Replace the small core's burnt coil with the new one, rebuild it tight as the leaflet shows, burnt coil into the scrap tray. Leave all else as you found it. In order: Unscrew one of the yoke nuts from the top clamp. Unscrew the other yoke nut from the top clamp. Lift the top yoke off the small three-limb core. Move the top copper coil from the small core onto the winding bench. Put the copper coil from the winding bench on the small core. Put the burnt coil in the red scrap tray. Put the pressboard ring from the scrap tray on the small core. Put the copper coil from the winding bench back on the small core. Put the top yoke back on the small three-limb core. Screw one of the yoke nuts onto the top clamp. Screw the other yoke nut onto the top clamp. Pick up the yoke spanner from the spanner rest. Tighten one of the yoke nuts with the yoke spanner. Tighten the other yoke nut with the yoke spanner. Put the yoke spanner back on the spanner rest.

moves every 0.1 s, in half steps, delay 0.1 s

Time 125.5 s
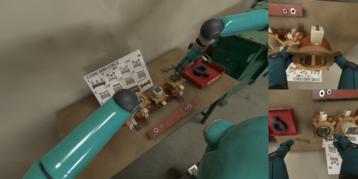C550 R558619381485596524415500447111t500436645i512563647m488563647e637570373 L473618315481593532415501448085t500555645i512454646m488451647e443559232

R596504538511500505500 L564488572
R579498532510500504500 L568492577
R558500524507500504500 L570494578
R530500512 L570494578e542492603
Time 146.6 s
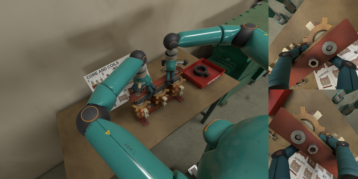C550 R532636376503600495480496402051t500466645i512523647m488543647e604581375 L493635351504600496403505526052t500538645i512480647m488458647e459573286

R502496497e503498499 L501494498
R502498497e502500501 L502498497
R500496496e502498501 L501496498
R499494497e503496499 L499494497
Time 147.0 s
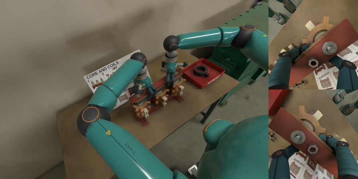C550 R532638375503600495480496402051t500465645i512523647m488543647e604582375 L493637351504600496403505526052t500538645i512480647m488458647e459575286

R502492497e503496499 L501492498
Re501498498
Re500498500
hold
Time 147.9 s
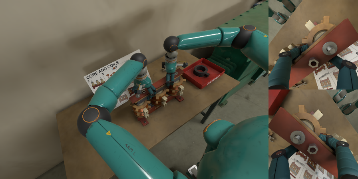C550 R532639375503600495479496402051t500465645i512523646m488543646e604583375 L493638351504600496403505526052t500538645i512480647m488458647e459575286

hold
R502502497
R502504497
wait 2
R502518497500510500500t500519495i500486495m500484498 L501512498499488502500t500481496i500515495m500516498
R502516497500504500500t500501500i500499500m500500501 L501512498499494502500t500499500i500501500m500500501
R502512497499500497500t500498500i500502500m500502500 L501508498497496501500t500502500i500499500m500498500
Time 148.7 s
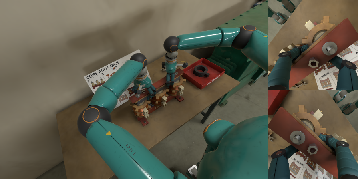C550 R532639375502600495480496402050t500465645i512523646m488543646e605583375 L493638351504600496404504526052t500538645i512480647m488458647e459575286

R501506498498500496500t500498500i500503500m500504500e496496500 L499504497497498501500t500502500i500497500m500496500
R501500498499500497500t500497500i500504500m500504500 L499498497t500503500i500496500m500496500
R503492499t500493500i500512500m500508500 L502490497t500508500i500488500m500492500
R504484498t500482500i500529499m500515500 L502484497500498500500t500518500i500469498m500484499
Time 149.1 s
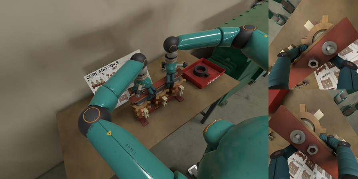C550 R532639375503600495483496402057t500462645i512526646m488546646e604582375 L493638351503600496404504528058t500541645i512476647m488455647e459575287

R501482498t500478500i500533500m500520500 L501484498t500523500i500464499m500478499e501484498
R501490498t500481501i500527500m500519500 L500490500t500517500i500471499m500482499
Rt500488500m500510500 Lm500491500
R500498500t500495500m500501500 Lt500502500m500501500
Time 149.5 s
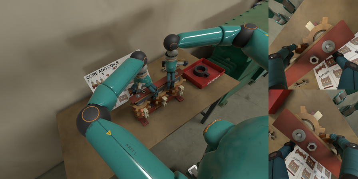C550 R532636375503600495483496402104t500441646i512557647m488566647e604581375 L493635351503600496404504527107t500562645i512443647m488434647e459573287

Rm500495500 Lm500505500
Rm500494500
L500498500
hold
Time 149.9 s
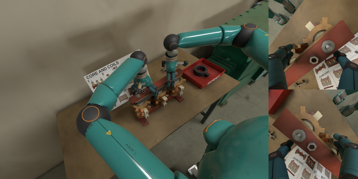C550 R532636375503600495483496402110t500436646i512562647m488564647e604581375 L493635351503600496404504527110t500564645i512437646m488437647e459573286

L500496500
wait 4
Lt500503501i500496501m500497501
Lt500507501i500493501m500493501
Lt500509500i500491500m500491500
Lt500508500i500493500m500493500
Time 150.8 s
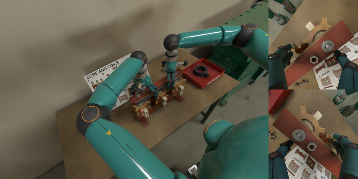C550 R532636375503600495483496402110t500436645i512562647m488563647e604581375 L493635351503600496404504527117t500568646i512433647m488433647e459573286

Lm500496499
hold
hold
hold
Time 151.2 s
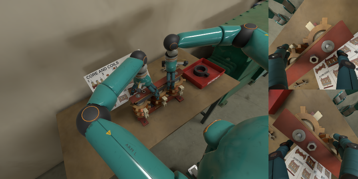C550 R532636375503600495483496402111t500435646i512563647m488563647e604581375 L493634351503600496404504527126t500576646i512426647m488426646e459573286

Rt500499500i500501500
Rt500497501i500504500m500503500
Rt500493501i500508500m500507500
Rt500491500i500509500m500509500
Rt500493500i500507500m500508500
hold
Rt500498500
hold
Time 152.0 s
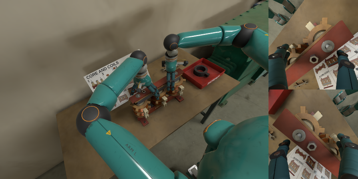C550 R532636375503600495483496402126t500425646i512574647m488575647e604581375 L493634351503600496404504527126t500576646i512426647m488426646e459573286

hold
R500478500t500509500i500492500m500491500 L500472500t500491500i500508500m500509501
R500454500t500512500i500488500m500487500 L500444500500498500500t500487500i500512500m500513501
R502432501500496500500i500489499 L500428500502486501500m500512500
R502430501500488500500t500508499i500490499m500491499 L500436500501470503500t500492499i500510499m500510499
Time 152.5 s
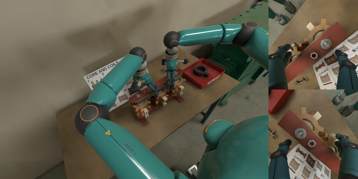C550 R532631375503600495483496402117t500432647i512566647m488566648e604579375 L493629351503600496404504527117t500568647i512433647m488434647e460570286

R502450504503464502500t500507499i500489499m500490499 L498458499501444503500t500494499i500510499m500510499e504470493
R504478505504440505500t500506500i500488500m500489500 L496484500502418504500t500494500i500511500m500511500e501478491
R504492505504428505500t500506500i500487500m500489500 L496498500501406506500t500494500i500512500m500512500e500484493
R502498501503428502500t500507500i500487495m500488497 L496500500501404506500t500493500i500512497m500512496
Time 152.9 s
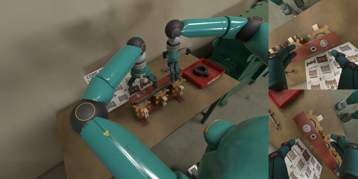C550 R533621376502600498508498400095t500442646i512553646m488554647e605574374 L493619351503600498401503488095t500558646i512446646m488447647e460564285

R500500500500440500500t500508500i500488491m500488494 L497500498502404504500t500492500i500512494m500512492
R500498500500456500500t500508500i500486485m500487488 L497496498504404505500t500492499i500513487m500513485e499482490
R500500500500476500500t500509498i500489488m500488486 L498498499502404504500t500491498i500512486m500512487
Rt500509495i500489493m500489490 L500500500501406503500t500491494i500511490m500511492
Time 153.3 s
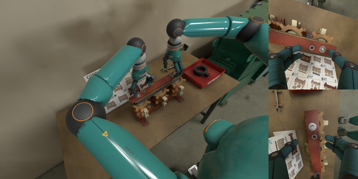C550 R533621376500600500550499413070t500450646i512536638m488538641e606575374 L492619351501600500433501426070t500550646i512462640m488463639e460562283

Rt500510491i500490498m500490495 L499502502501404503500t500491491i500510496m500510497e506486499
Rt500510488i500495500m500491499 L499500502501404503500t500490487i500508499m500506499
Rt500511489i500496500m500494500 L498498499502406501500t500489489m500505500
Rt500509492m500497500 L501500498502412501500t500490493e505484496
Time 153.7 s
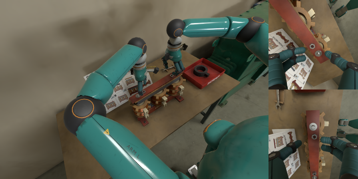C550 R533621376500600500553500415045t500463637i512524631m488525631e606575374 L492619351500600500497500400045t500537637i512475631m488475631e461559283

Rt500507496 L500500500502426501500t500493497
Rt500506499 L500498500502446501500t500494499i500501500
Rt500505500 L500502500500470500500t500495500
Rt500506499i500499499m500498499 Lt500495499m500501499
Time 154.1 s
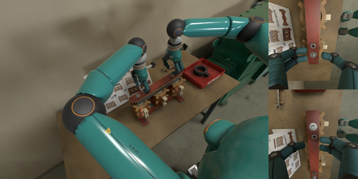C550 R533621376500600500553499415033t500473629i512523631m488522631e606575374 L492619351500600500549500413032t500527629i512477631m488478631e462556283

Rt500506499i500497499m500497499 Lt500494499i500502499m500503499
Rt500500499i500499500m500499500 Lt500501500i500501500m500501500
Rt500499500m500501500 Lt500501501i500499500m500499500
Rt500498501 Li500499500
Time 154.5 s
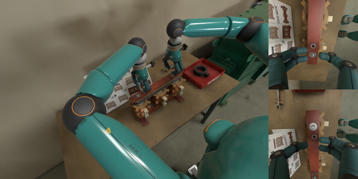C550 R533621376500600500553500415025t500479629i512521630m488521630e606575374 L492619351500600500553500415025t500522629i512479630m488480630e462556283

Ri500501500
L500502500
hold
hold
hold
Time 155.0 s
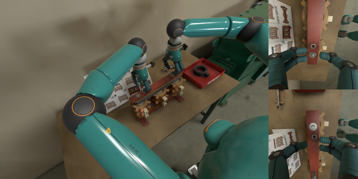C550 R533621376500600500553500415028t500477630i512522630m488522630e606575374 L492619351500600500553500415029t500523630i512478630m488478630e462556283

R501514498500508500500 L500506500500510500500
R502528497500514500500 L502514501500520500500
R502534497500516500500 L503522502500528500500
R501530498500516500500 L503524502500532500500
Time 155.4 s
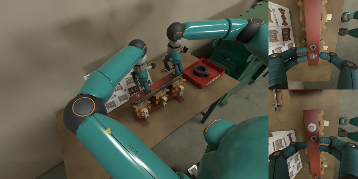C550 R534624376501600500547499412029t500477630i512522630m488522630e606576374 L492622351500600500545500410029t500523630i512478630m488478630e462557283

R503526499500510500500 L503522502500532500500
R501520498500504500500e503502502 L503520502500528500500
R500518500 L502518501498520499500e501506506
R500516500 L502518501498512499500
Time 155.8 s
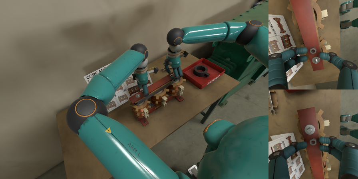C550 R534630375501600500542499409029t500477630i512522630m488522630e607578375 L493626351500600500524500403029t500523630i512478630m488478630e461561284

L502516501
R500504500 L500520500
L498514499
hold
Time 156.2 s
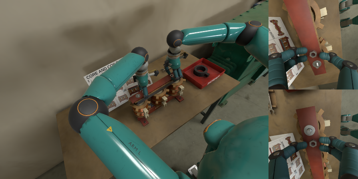C550 R534631375501600500542499409028t500477630i512522630m488522630e607579375 L493630352500600500521500402029t500523630i512478630m488478630e461562285

Rm500500501
Li500500501
Rt500505500i500496500m500496501 Lt500495500i500504501m500504500
Ri500495500m500495500 Lt500494500m500505500
Lt500495500i500505500
Rt500503500i500495500m500495500 Lt500497500i500505500m500505500
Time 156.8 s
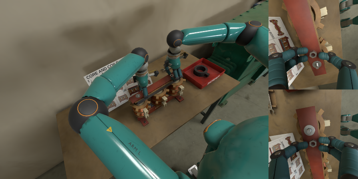C550 R534631375501600499542499409023t500480629i512519630m488519630e607579375 L493630352500600500521500402023t500520630i512480630m488480630e461562285

Ri500495500m500495500 Lt500498500i500505500m500505500
Rt500503500i500495500 Lt500498500
Rt500503500i500495500m500496500 Lt500497500i500504500m500505500
Rt500504500i500495500m500496500 Lt500497500i500504500m500505500
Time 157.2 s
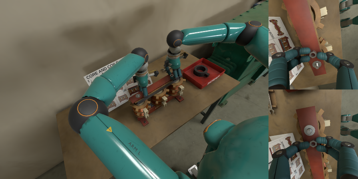C550 R534631375501600500542499409014t500483629i512514630m488514630e607579375 L493630351500600500521500402014t500517629i512486630m488486630e461562285

Rt500498500i500501500m500496500 Lt500496500i500504500
Rm500495500 Lt500500499i500499500m500500499
Ri500502500m500495500 Lt500499498i500500499m500501499
Rm500495500 Lt500497498i500502499m500502499
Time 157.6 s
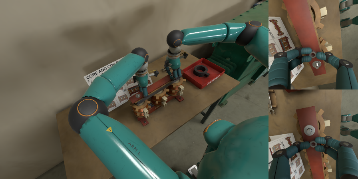C550 R534631375501600500542499409012t500483629i512513631m488510630e607579375 L493630351500600500521500402010t500515630i512488630m488489631e461562285

Rm500495500 Lm500502499
Rt500504499i500498499m500500499 Lm500503499
Rt500506498i500497499m500500499 Lt500497499i500503499
hold
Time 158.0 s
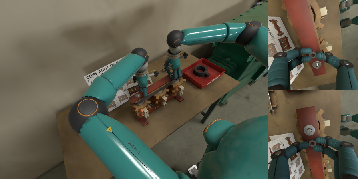C550 R534631375501600500542499409011t500482629i512513631m488506630e607579375 L493630351500600500521500402009t500514629i512488630m488488630e461562285

R500500500i500496499m500498499 L500500500m500503499
R500496500t500503499 L500496500
R500490500i500497499 L500490500
R500484500m500499499 L500484500
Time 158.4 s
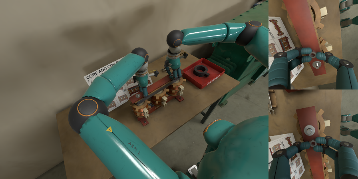C550 R534631375501600500542499409008t500484629i512513631m488507630e607579375 L493630351500600500521500402009t500514629i512488630m488489630e461562285

R500480500 L500480500500498500500
R502474501500494500500 L498472499500492500500
R507468504500484500500 L496466500502480501500
R513472510500460500500 L492476498502454501500
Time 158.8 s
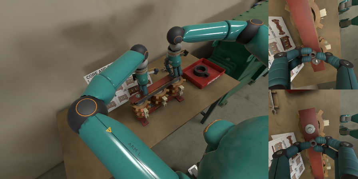C550 R534627375501600500543499410009t500485629i512513631m488507630e607577375 L493626351500600500523500403009t500514629i512488630m488489630e461560284

R519484514500438500500 L490490494500430500500e501482491
R523492516499428497500 L486496492500420500500e498482487
R522492518499430497500i500496498m500498499 L486494492502418501500e498482487
R518496513498442499500t500503499 L487498490501418503500e497486486
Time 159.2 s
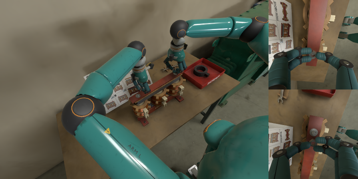C550 R538622378501600500575500433009t500485629i512513631m488507630e610576375 L490622350500600500563500422009t500514629i512488630m488489630e461557282

R513496510500458500500 L486496492501418503500e499486490
R507500504500478500500 L486496492500418500500e499486490
Rt500502500m500499500 L486496492502418501500
L486496492502420501500
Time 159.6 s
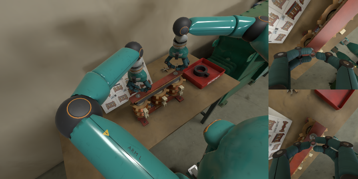C550 R541622380500600500591500460008t500485629i512513631m488507630e613576375 L488622349499600500594501465009t500514629i512488630m488489630e461554280

R500500500t500502499 L488498493502424501500
L490496494500436500500
L493498496500454500500e503488495
L495498497500474500500
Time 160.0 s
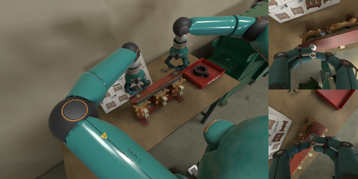C550 R541622380500600500592500460009t500484629i512513631m488507630e613576375 L485621347500600500596500526009t500514629i512488630m488489630e460552277

Lm500504498
hold
hold
R498512499 L501512503
